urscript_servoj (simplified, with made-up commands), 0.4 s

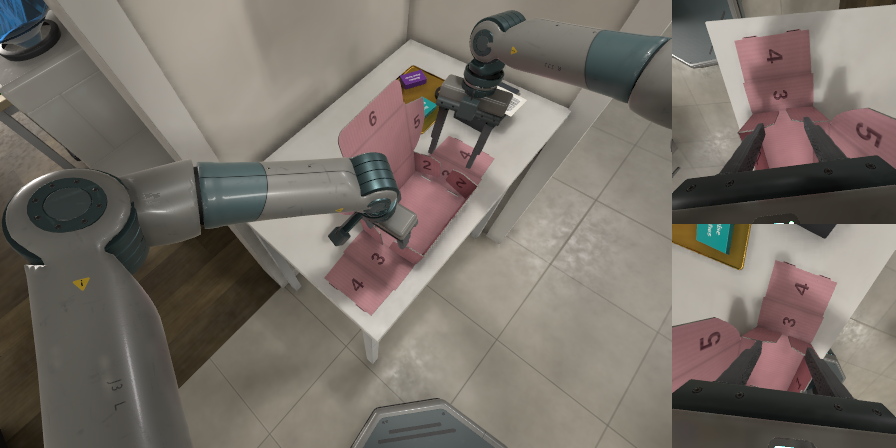R joints 95 16 -115 48 -59 79 -115, 765 -158 907, -13 15 -98, -63 -78 -4, 80. L joints 99 22 -114 105 -95 57 37, 605 26 888, 16 -17 -97, 74 67 0, 72. Torso joints 696. Base. Camera 288 115 1539, 48 2 -88, -14 -99 -10
right: servoj([1.6552, 0.2726, -2.0042, 0.8302, -1.0312, 1.3731, -2.0115])
right: rq_move(95)
left: servoj([1.7363, 0.3827, -1.9921, 1.8276, -1.6610, 0.9970, 0.6397])
left: rq_move(112)
set_torso([0.696])
set_base([0.000, 0.000, 0.0000])

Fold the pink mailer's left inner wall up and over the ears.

right: servoj([1.6459, 0.2571, -2.0034, 0.7919, -1.0005, 1.3907, -1.8749])
left: servoj([1.7252, 0.3768, -1.9991, 1.8208, -1.6659, 0.9944, 0.6387])
left: rq_move(109)
set_base([0.000, 0.000, 0.0003])
